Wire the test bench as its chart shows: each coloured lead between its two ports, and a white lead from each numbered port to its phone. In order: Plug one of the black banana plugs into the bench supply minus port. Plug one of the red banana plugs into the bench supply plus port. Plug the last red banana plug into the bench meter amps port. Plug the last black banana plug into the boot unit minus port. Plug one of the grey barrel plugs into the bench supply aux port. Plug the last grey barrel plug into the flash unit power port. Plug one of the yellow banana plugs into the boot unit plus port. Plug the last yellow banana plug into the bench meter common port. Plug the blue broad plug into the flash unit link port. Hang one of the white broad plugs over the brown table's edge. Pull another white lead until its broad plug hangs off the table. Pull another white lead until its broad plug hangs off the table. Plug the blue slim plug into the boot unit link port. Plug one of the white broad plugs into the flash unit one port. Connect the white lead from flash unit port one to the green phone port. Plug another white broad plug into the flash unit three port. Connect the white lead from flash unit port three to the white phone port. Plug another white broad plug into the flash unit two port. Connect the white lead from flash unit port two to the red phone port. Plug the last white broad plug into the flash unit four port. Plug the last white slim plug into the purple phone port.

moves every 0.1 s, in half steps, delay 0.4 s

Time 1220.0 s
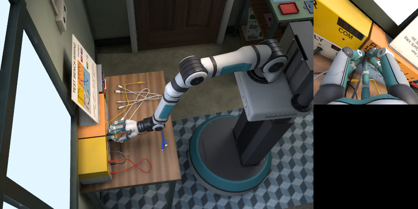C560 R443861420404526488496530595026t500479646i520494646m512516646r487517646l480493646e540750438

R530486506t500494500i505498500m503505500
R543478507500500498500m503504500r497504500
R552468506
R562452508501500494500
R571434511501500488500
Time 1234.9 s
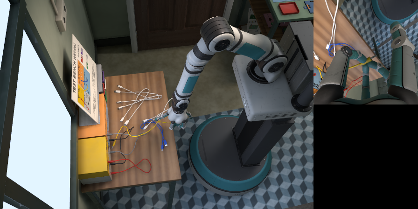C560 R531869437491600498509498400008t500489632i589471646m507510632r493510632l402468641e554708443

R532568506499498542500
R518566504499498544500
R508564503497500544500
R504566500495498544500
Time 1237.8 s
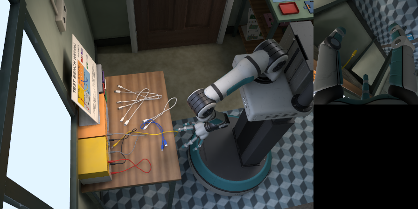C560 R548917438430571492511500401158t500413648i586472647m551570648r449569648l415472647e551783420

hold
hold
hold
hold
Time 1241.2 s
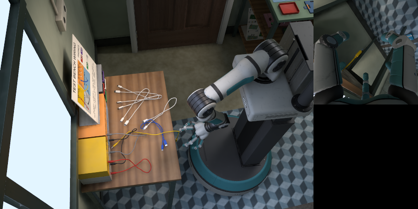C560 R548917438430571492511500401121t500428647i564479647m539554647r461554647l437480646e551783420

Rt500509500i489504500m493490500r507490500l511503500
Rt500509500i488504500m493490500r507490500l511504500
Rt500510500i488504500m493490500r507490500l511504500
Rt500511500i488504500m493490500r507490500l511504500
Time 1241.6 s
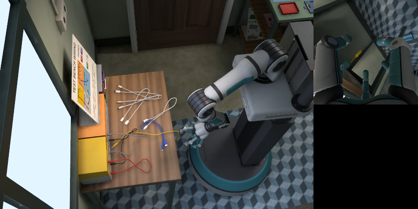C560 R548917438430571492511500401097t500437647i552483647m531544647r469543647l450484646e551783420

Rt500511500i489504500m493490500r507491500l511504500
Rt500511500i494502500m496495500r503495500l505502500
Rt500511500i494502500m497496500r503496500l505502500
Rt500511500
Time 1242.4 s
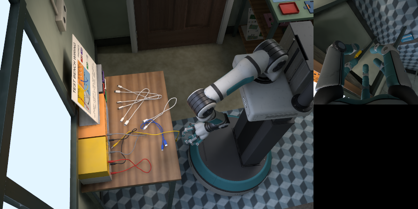C560 R548917438430571492511500401047t500464647i528491647m517524647r483524647l472491647e551783420

Rt500507498i492503496m495493496r505493496l508503496
Rt500500501i504499501m503504501r497503501l496499501
Rt500500501i506498502l494498502
hold
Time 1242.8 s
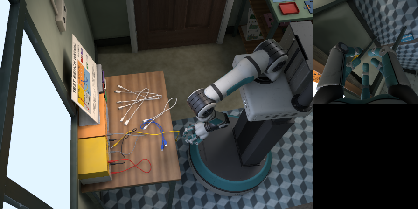C560 R548917438430571492511500401031t500472645i520494644m512517644r488517644l480494644e551783420

Rr497504502
hold
hold
hold
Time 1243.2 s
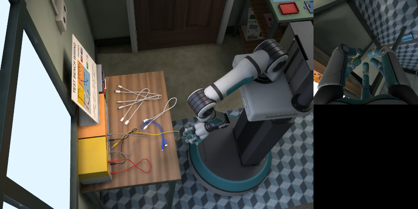C560 R548917438430571492511500401036t500473646i524493645m515520646r485520645l476493646e551783420

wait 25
R494500501496502500500
R482502500490508497500
R472504501487516494500
R464504498483520492500
R458504497479520491500
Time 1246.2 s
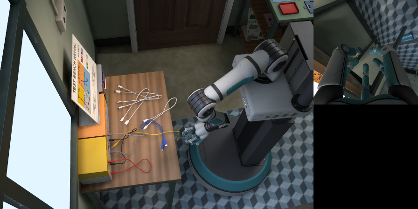C560 R547917438430571492511499401040t500472647i526492646m516522646r484522647l474492647e550783421

R458506499479520491500
R460506499481518492500
R466504498485514492500
R476502499491510495500
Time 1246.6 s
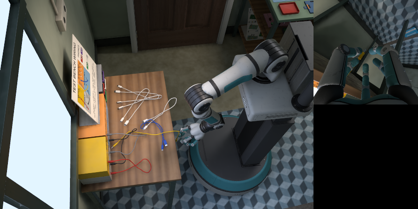C560 R541919438432573492499489401040t500472647i526492646m516522646r484522647l474492647e548780425

hold
R500498502498502500500
hold
hold
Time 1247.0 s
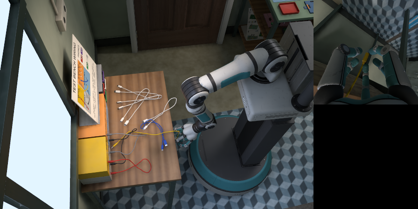C560 R533920437436576491486476404040t500472647i526492646m516522646r484522647l474492647e544776431

hold
Rt500503500i498501500m498498500r502497500l503501500
Rt500505500i496501500m497497500r503496500l505501500
Rt500505500m497496500r503496500
Rt500505500i496501500m497496500r503496500l505501500
Rt500505500i496501500m498496500r503496500l505502500
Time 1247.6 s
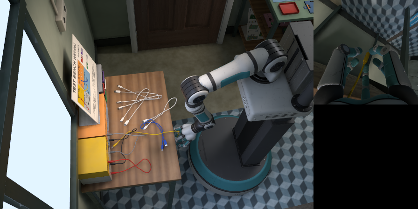C560 R532920437436576491484475404040t500472647i526492646m516522646r484522647l474492647e543775432

Rt500505500i496501500m497496500r503496500l505502500
Rt500505500i496501500m497496500r503495500l505502500
Rt500505500i496502500m497496500r503495500l505502500
Rt500505500i496502500m497496500r504495500l505502500
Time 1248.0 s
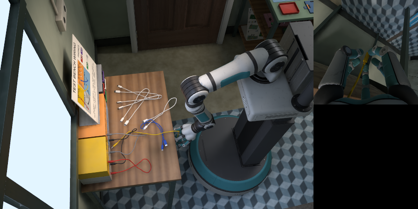C560 R532920437436576491484475404030t500478647i523493646m514519646r487518647l478493647e543775432

Rt500505500i495502500m497496500r504495500l506502500
Rt500505500i495501500m497496500r504495499l506502499
Rt500505500i495501500m497496500r504495499l506502499
Rt500500499i499500500m497495500r501499499l506502499
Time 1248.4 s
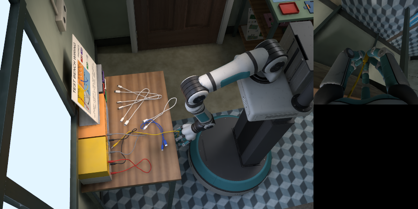C560 R532920437436576491484475404017t500485647i518494647m510514647r490513647l484495647e543775432

Rt500503498i496501498m498497498r503495497l504501498
Rt500508495i489504493m493491493r507489492l511503493
Rt500514492i483506489m490487488r511484488l516505488
Rt500514492i482506489m489485488r512484488l518506488
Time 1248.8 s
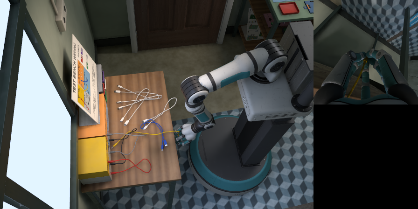C560 R532920437436576491484475404009t500488647i514495647m508511647r493510648l488496647e543775432

Ri483506489
Rl517504489
hold
hold
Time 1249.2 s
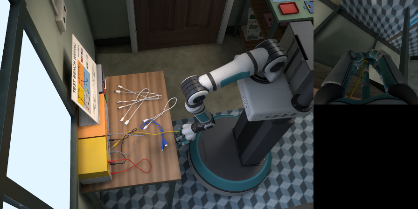C560 R532920437436576491484475404006t500489646i512496646m507509646r494508646l490498646e543775432

R510486503
R520468502
R530438504497504496500
R534414504493510491500
R520402502486522484500
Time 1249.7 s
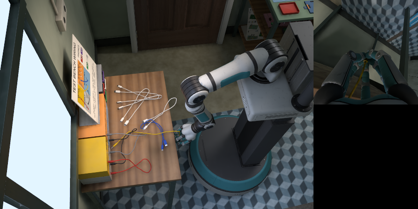C560 R532920437436576491484475404005t500489646i512496646m507509646r494508646l491498646e543775432

R504400500481532477500
R496398501477538475500r510485489l517503490
R494398503477542475500
R492398503475546477500
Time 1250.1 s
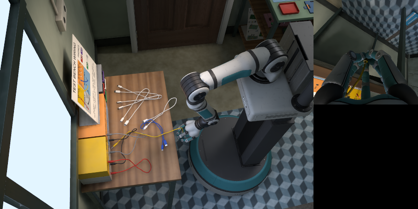C560 R538905438440579492478473406005t500489646i512496646m507509646r494508646l491498646e542757430

R488394502472554478500
R483392504472560480500
R481390506474564483500
R481390506474564485500
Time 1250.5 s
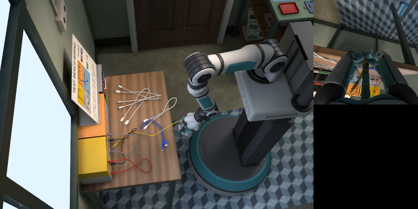C560 R538884438453588494446465423005t500489646i512496646m507509646r494508646l491497646e547726435

R479388505474566485500
R479388507474568485500
R485408506479556489500
R491436505487536492500
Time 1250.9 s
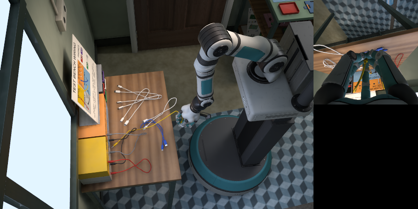C560 R534860438463593494415463463005t500489646i512496646m507509646r494508646l491497646e563698444

R494454503491526495500i484507490l517502489
R494458503492524497500
R496460503492524497500
R497458506493522495500
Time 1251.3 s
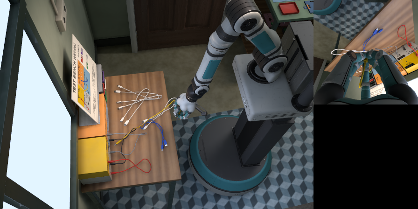C560 R531839439469595494405470510005t500489646i512496646m507509646r494508646l491497646e581682451

R495440505491532493500
R495410507487550492500i483506489r511485488l517505488
R497392510485560490500
R501390508485560490500
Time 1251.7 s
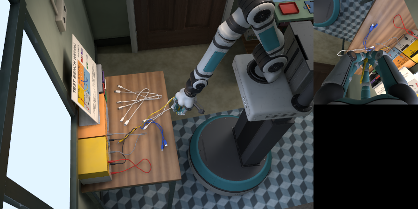C560 R530831439471595493408474529005t500489646i512496646m507509646r494508646l491497646e590677454

R503394508485556490500
R505394509487556490500
R507394509489556491500
R509396507489554491500
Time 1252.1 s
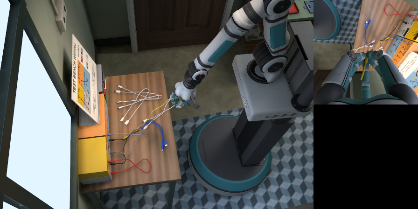C560 R529811441475596494424484563005t500489646i512496646m507509646r494508646l491498646e610671459

R509396507491554491500
R509396509493554491500
R505408509493556493500
R501428508490558497500
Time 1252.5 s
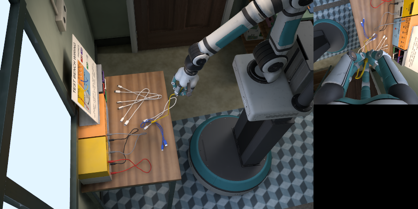C560 R530788442478597494456495589005t500489646i512496646m507509646r494508646l491498646e628670463

R491484505491548505500
R480560501492524515500
R470612500496506520500
R468626500497500522500
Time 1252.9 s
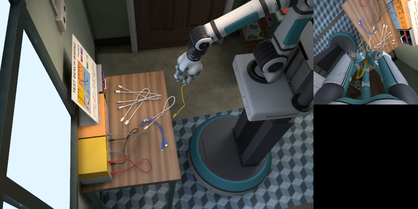C560 R532769443481598496490502600005t500489646i512496646m507509646r494508646l491498646e636670465

R470626498497498522500
R472624499496498520500
R476602499496498516500
R484566500499500510500
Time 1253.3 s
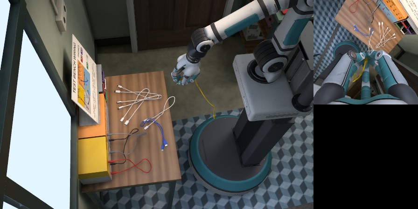C560 R527781444471595495512508599005t500489646i512496646m507509646r494508646l491498646e629670463

R490538501499500508500
R494528501499498506500
R492528503499500506500
R490528503499500506500
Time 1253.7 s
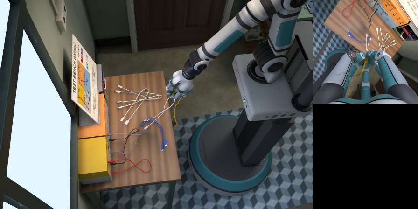C560 R521803443460592493511512599005t500489646i512496646m507509646r494508646l491498646e613670460

R490528501
R492528499498500504500
R482540500499500508500
R460568499498502516500
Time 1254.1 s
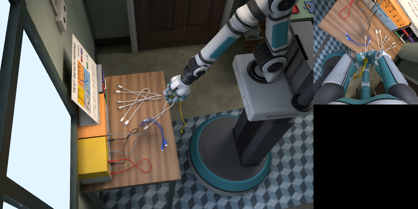C560 R518811443456590492510513599005t500489646i512496646m507509646r494508646l491498646e604672459

R440588497498504520500
R428592495495502524500
R422586494495502528500
R418582494494502530500
